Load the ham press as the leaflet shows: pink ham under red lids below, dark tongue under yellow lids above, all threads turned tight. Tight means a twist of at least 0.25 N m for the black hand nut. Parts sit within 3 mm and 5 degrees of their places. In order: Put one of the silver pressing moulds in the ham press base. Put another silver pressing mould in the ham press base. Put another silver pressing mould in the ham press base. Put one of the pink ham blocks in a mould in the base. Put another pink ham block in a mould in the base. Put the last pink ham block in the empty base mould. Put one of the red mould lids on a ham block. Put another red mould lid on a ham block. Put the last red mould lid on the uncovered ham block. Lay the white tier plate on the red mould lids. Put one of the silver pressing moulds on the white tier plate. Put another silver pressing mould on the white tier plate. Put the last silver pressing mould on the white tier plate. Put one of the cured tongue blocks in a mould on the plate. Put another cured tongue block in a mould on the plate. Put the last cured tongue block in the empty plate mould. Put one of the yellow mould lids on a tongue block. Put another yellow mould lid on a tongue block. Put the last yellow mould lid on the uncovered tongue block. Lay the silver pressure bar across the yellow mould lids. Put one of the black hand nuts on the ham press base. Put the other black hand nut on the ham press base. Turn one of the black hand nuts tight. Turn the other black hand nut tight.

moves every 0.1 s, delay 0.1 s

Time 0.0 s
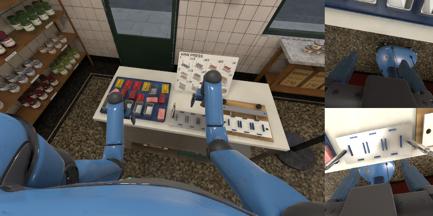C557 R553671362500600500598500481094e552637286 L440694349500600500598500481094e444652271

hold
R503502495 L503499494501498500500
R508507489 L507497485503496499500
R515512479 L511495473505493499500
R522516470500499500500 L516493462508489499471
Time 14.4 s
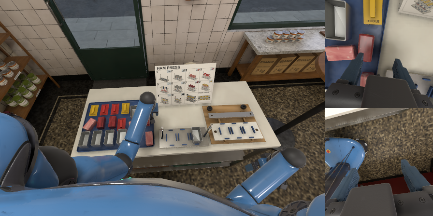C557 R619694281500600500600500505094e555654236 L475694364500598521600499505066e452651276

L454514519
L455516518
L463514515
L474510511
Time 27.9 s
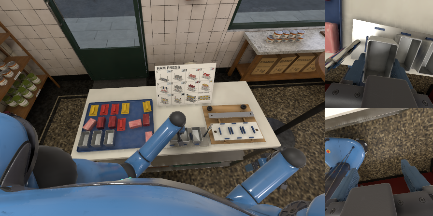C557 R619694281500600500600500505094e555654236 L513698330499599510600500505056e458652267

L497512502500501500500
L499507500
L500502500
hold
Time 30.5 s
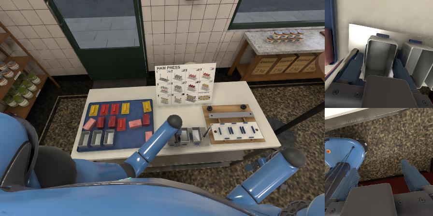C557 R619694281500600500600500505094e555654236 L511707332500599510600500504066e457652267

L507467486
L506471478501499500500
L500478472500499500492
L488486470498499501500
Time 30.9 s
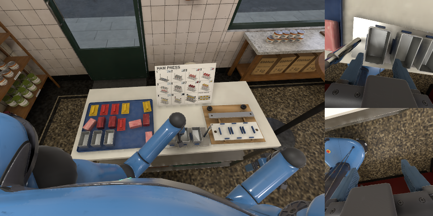C557 R619694281500600500600500505094e555654236 L513694326500599511600500505066e457652265

L474494471497499502500
L462502475498498502500
L455509482499498501500
L453515493500498500500
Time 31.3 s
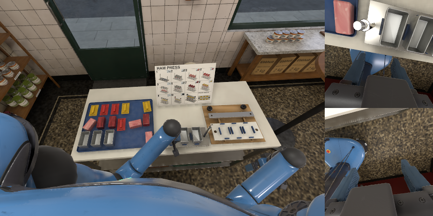C557 R619694281500600500600500505094e555654236 L503690313498600509600502507058e447654256

L456519503501498499500
L461522514
L468522523501499500500
L476521532
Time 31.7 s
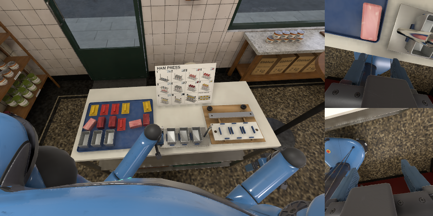C557 R619694281500600500600500505094e556654236 L484699314499600509600500510058e439653244

L483519534501500500500
L489513527
L494507517
L498503508
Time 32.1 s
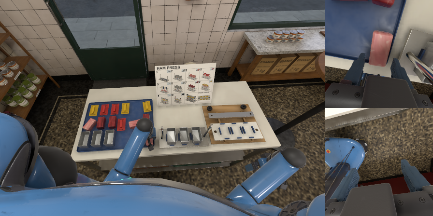C557 R619694281500600500600500505094e555654236 L475707327499600510599500510058e443653248

hold
hold
hold
L501505501
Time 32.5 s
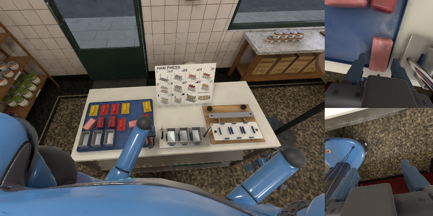C557 R619694281500600500600500505094e555654236 L474707329499599510599500510058e444654249

L502510502500499500500
L502510503
L501509502
L500505500
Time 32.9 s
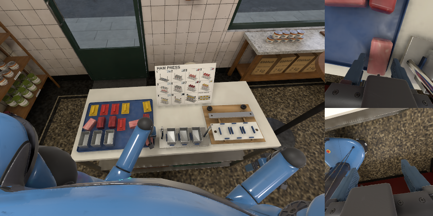C557 R619694281500600500600500505094e555654236 L475710329499599510599500511058e444654250

hold
hold
L500500500500500500477
hold
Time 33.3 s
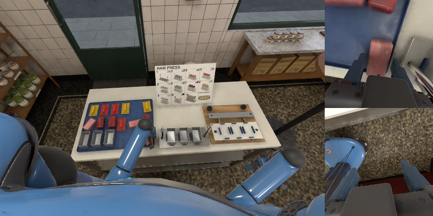C557 R619694281500600500600500505094e555654236 L475712330499599510599500511058e444654250

hold
hold
hold
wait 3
L500489499
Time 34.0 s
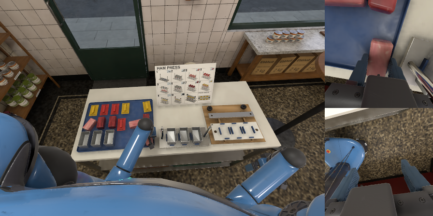C557 R619694281500600500600500505094e555654236 L475712330499599510599500511045e444654250

L501478497
L504469489501501500500
L507464479
L514466471
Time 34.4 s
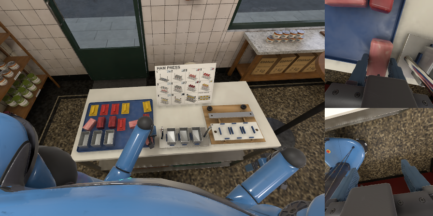C557 R619694281500600500600500505094e555654236 L476704327499599511599500511045e443653248

L521471469500501500500
L530478473499501500500
L538486481497501501500
L545492491497502502500
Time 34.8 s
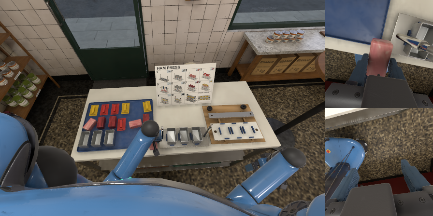C557 R619694281500600500600500505094e555654237 L485691315499599512600500510045e440653246

L550497499497502501500
L551500508498502500500
L549502517500502499500
L545503525502502498500
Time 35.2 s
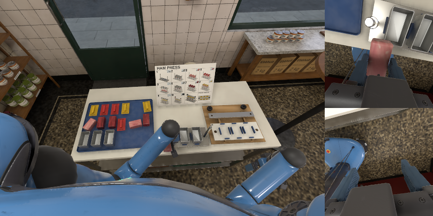C557 R619694281500600500600500505094e555654236 L506689314497600508600503507045e450653258

L541505530
L536508530501501498500
L531509527
L522508520
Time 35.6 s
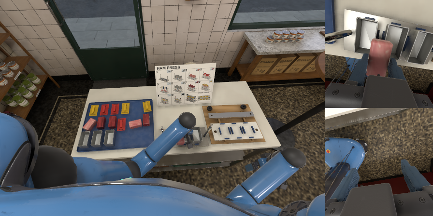C557 R619694281500600500600500505094e555654236 L524692326498600510600501505046e465650270

L513505513
L507503508
L504502504
hold
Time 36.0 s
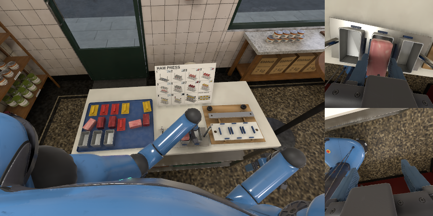C557 R619694281500600500600500505094e555654236 L530695332499599510600500504045e470648275

hold
hold
L500504501
L500509501
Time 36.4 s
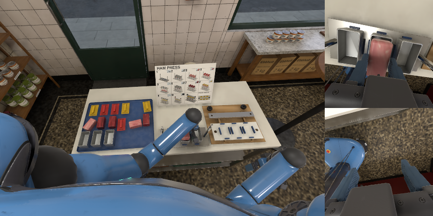C557 R619694281500600500600500505094e555654236 L531695333499599510600500504045e471647275

L500512501
L499514500
L499514500
L500512500
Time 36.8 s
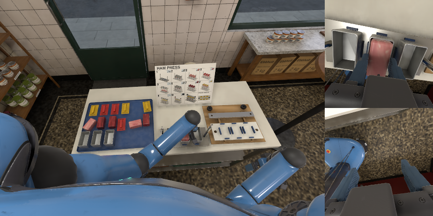C557 R619694281500600500600500505094e555654236 L531701333499599510600500504045e471647275

L500507500
L500503500
hold
hold
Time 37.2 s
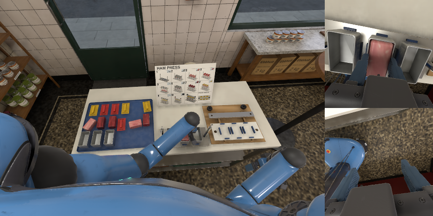C557 R619694281500600500600500505094e555654236 L531704333499599510600500504045e470648275

hold
L500500499500500500512
hold
L500499500
L500499500
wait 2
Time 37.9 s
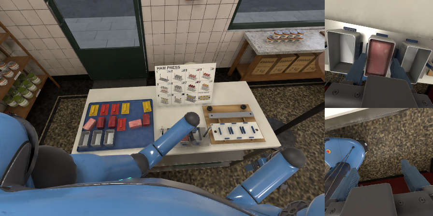C557 R619694281500600500600500505094e555654236 L531704333499599510600500504058e470648275

L499494500500501500500
L497485501500503500500
L493478504500506500500
L486475507500511500500
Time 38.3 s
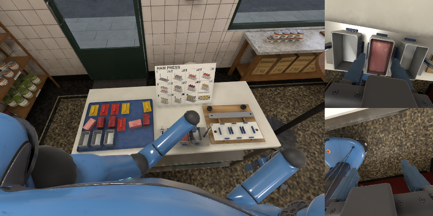C557 R619694281500600500600500505094e555654236 L530700333500599510600500501057e470648275

L478476510500515500500
L471480512500517500500
L465485514500518500500
L460490515500518500500
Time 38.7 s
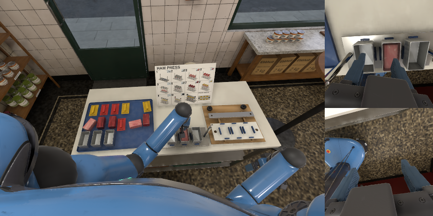C557 R619694281500600500600500505094e555654236 L519690338503599510597499477057e466649275

L457494516500518501500
L456498515500518501500
L455503515500518501500
L454506514500518501500
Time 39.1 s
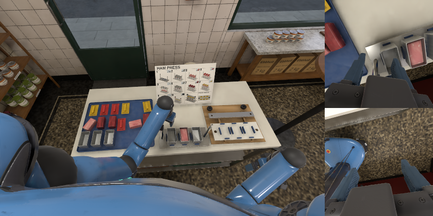C557 R619694281500600500600500505094e555654236 L500688345505599509587500451057e458651274

L455509512500518500500
L456512511500518500500
L458515509500518501500
L459517508501518501500
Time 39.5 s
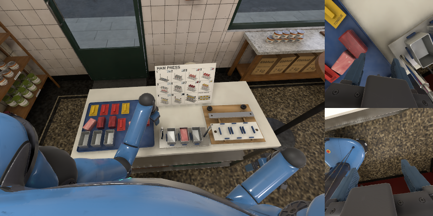C557 R619694281500600500600500505094e555654236 L482692350508599507573499431057e452652272

L460518507501518500500
L460518507500518500500
L461519506500517501500
L463518507501517501500
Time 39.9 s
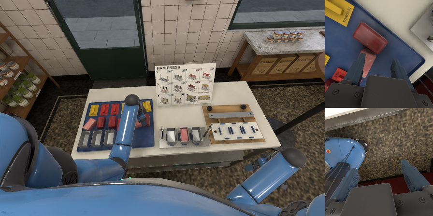C557 R619694281500600500600500505094e555654236 L462701354510599505548499412057e448652272

L469515506501514501500
L478510504500510500500
L487505502500506500500
hold
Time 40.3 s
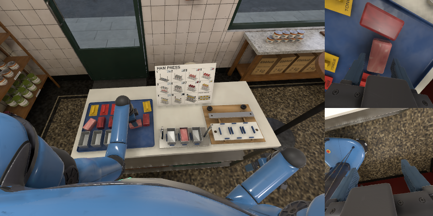C557 R619694281500600500600500505094e555654236 L450707356511599503530500405057e445651274

hold
hold
L500500500
L500501500
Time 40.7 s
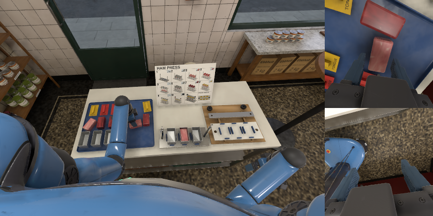C557 R619694281500600500600500505094e555654236 L449707356510599503530500404057e445651274

L501505499500502500500
L502510498500503500500
L502511499500502500500
L501509500
